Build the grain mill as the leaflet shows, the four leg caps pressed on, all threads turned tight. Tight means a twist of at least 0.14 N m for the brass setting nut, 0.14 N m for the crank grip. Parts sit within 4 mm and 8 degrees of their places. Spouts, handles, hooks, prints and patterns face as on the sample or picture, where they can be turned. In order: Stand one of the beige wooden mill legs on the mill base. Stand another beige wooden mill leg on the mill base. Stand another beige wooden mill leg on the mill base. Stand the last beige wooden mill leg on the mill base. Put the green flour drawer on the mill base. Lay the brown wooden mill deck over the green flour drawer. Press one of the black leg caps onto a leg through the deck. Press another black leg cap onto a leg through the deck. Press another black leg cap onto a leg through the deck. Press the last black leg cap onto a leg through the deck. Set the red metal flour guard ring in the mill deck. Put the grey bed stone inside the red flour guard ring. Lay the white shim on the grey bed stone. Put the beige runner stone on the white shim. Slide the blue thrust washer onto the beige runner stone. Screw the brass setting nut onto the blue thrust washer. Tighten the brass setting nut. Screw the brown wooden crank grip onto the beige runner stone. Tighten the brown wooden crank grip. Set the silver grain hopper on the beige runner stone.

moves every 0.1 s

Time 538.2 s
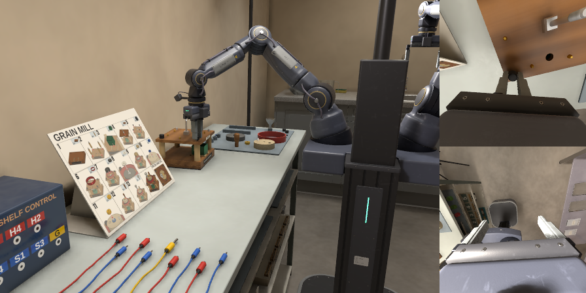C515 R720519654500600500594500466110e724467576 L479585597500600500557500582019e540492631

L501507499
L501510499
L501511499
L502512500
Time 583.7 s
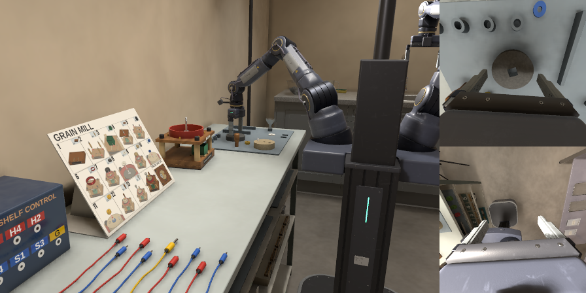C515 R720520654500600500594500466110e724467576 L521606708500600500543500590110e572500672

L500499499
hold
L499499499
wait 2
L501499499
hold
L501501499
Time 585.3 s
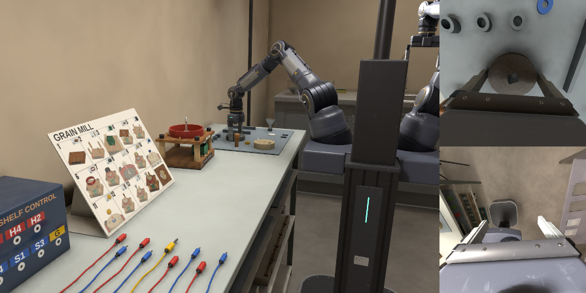C515 R720520654500600500594500466110e724467576 L521613709500600500543500590110e572505675

L501499498500500500477
hold
L500498499
hold
L500499499
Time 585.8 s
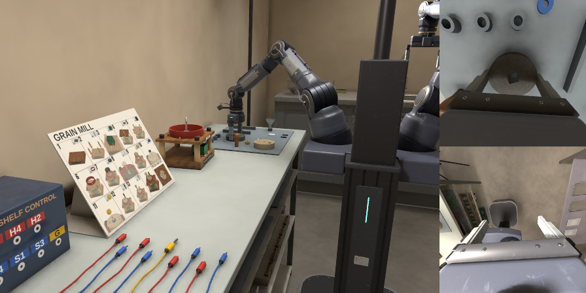C515 R720520654500600500594500466110e724467576 L521613708500600500543500590099e572504675

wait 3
L500492499
L498484496
L492474487500501500500
L486467476500502500500
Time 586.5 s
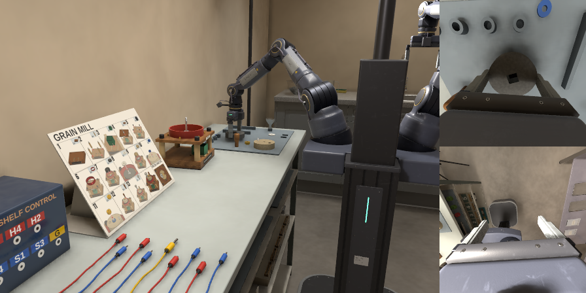C515 R720520654500600500594500466110e724467576 L520609708500600500543500590099e572501672

L480465467500503500500
L477466462500503500500
L476468460500503500500
L476469460500503500500
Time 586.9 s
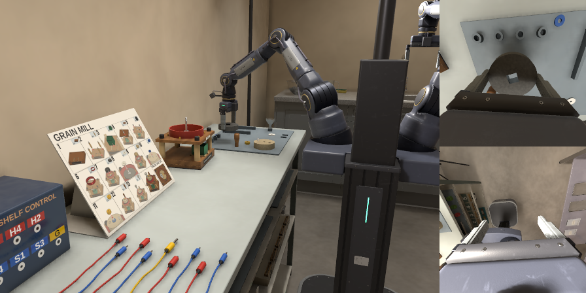C515 R720519654500600500594500466110e724467576 L510594692500600500548500588099e568491662

L474469458500503500500
L474471457500503500500
L474473457500503500500
L474475458500503500500
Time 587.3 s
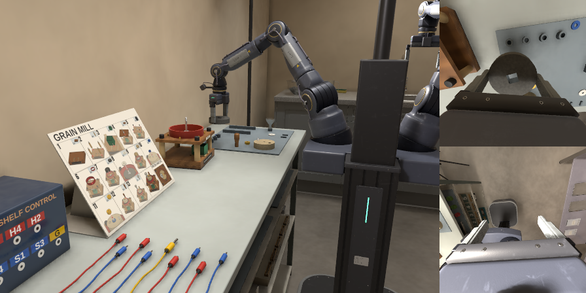C515 R720519654500600500594500466110e724467576 L499582674500600500552500586099e563484652

L472474456500503500500
L473474456500503500500
L474475457500503501500
L474476457500503501500e488502491
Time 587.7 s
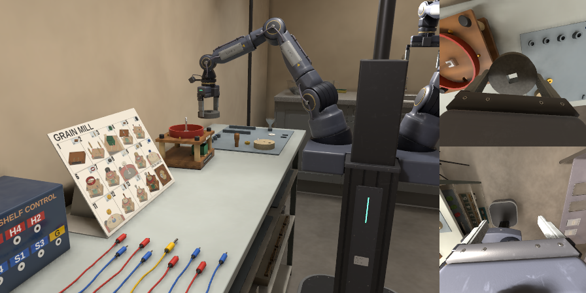C515 R720519654500600500594500466110e724467576 L488573658500600500555500583099e558483644

L473476456500503500500
L472478455500503500500
L472482454500503500500
L473485455500503501500
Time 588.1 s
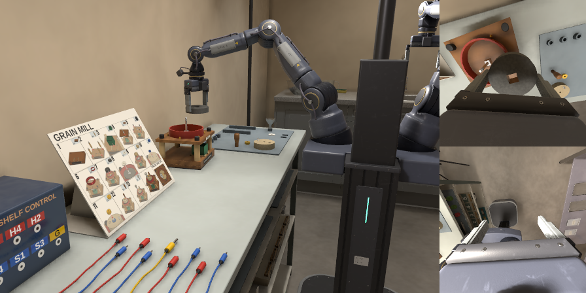C515 R720520654500600500594500466110e724467576 L475563636501600500560500580099e550486640

L476490460500502501500
L480497467500502500500
L488504480
L495508491
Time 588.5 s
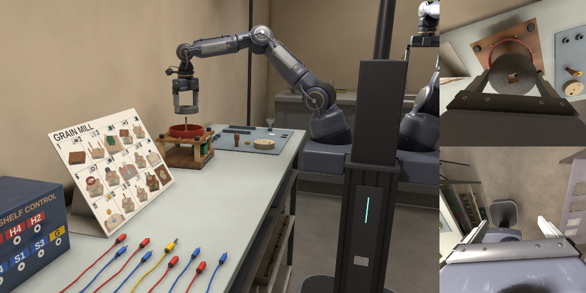C515 R720519654500600500594500466110e724467576 L466563623501600500562499578099e542491636

L500506497
hold
hold
hold
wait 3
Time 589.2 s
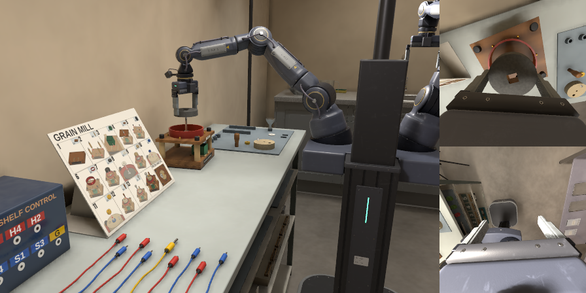C515 R720519654500600500594500466110e724467576 L466565622500600500562500578099e541492636

hold
L502498499
hold
L501497499
hold
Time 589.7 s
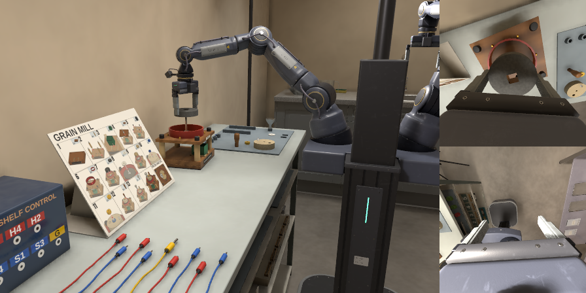C515 R720519654500600500594500466110e724467576 L466565622500600500562500578099e541492636

L501499499
L501504499500498501500
L501510499500496501500
L501517499500496500500
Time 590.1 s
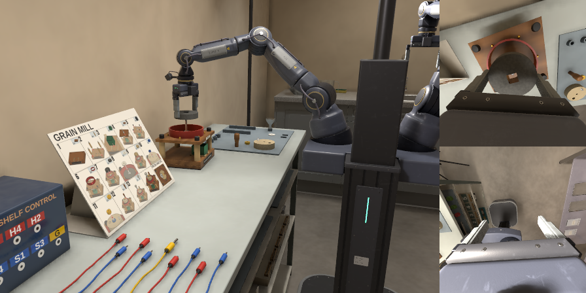C515 R720520654500600500594500466110e724467576 L466568622500600500559500581099e541492637

L500522499
L501526499
L501524499
L501518499
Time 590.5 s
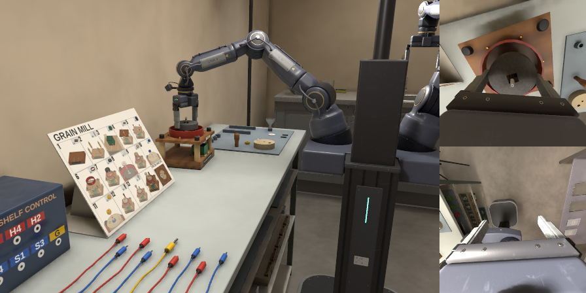C515 R720519654500600500594500466110e724467576 L466579622500600500558500581099e539496638

L501512498
L501506499
L501503499
L501502499
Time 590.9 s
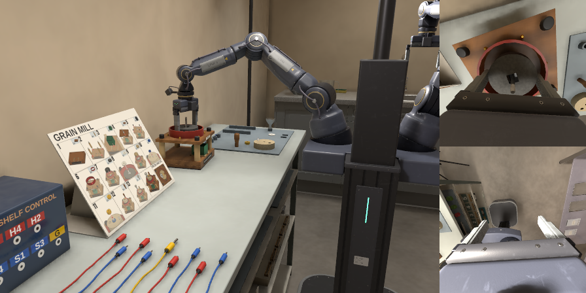C515 R720519654500600500594500466110e724467576 L466583622500600500558500581099e538497638

L501502499
hold
hold
hold
L501500499
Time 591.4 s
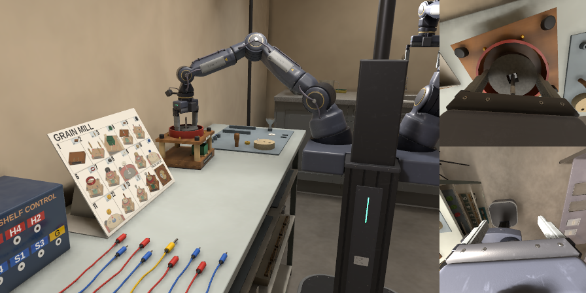C515 R720519654500600500594500466110e724467576 L466584622500600500558500581099e537498638

L501502499
L501503499
L501502499
L501500499
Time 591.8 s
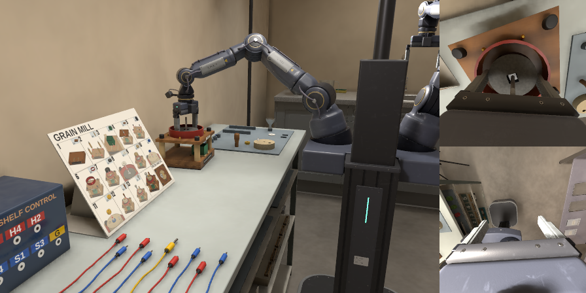C515 R720519654500600500594500466110e724467576 L466586622500600500558500581099e537499639

hold
hold
L501500499500500500510
L501500499500500500509
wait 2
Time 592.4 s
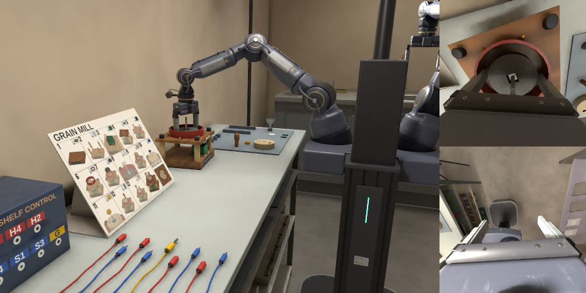C515 R720520654500600500594500466110e724467576 L466586622500600500558500581109e537499639

hold
hold
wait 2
L501492499
L501483499
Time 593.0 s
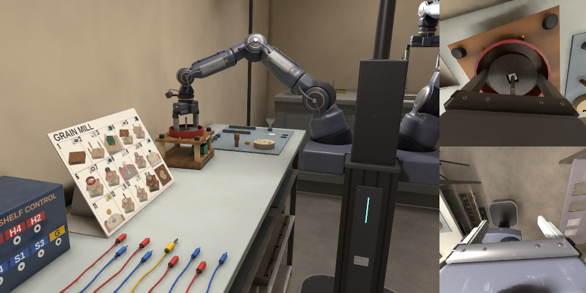C515 R720520654500600500594500466110e724467576 L466585622500600500558500581108e537498639

L501470499
L502460501500500500460e509488498
L507458506500500500460e514484500
L515464513500500500460e519480501
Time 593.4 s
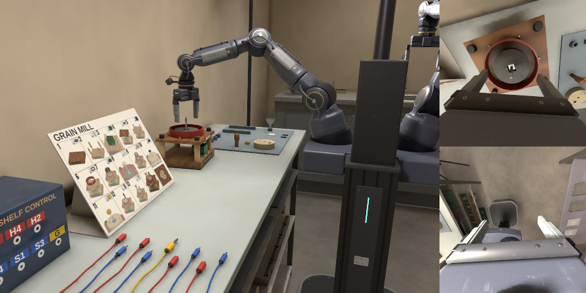C515 R720519654500600500594500466110e724467576 L467570623500600500558500581108e542493638

L525477524
L534491533
L537502536500501499460
L539507539500501499470
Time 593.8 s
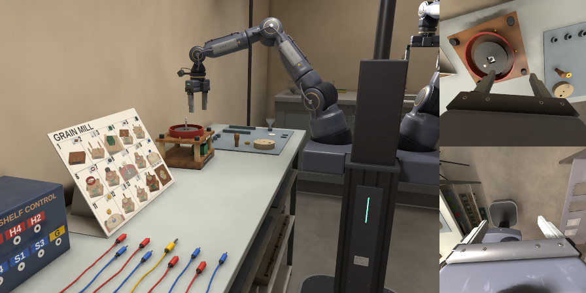C515 R720520654500600500594500466110e724467576 L479565636500600500559500581068e554482639

L539510539
L538512537
L537514536
L537515537
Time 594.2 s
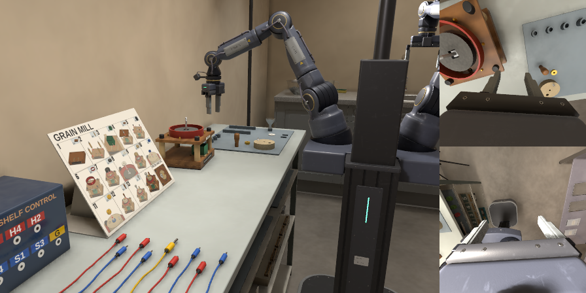C515 R720520654500600500594500466110e724467576 L495570653500600499559500581052e564476639

L538516538501501500500
L537515536
L536515536
L537515537e513502515
